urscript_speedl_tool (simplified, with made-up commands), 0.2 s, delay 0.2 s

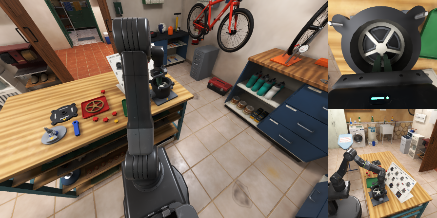R -36 493 706, 0 100 0, -82 0 -57, 7. Base. Camera 586, 0 74 67, 100 0 0

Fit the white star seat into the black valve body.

speedl(in_tool([-0.001, 0.000, 0.003, 0.00, 0.00, 0.04]), a=5)
rq_move(255)
set_base([0.000, 0.000, 0.00])
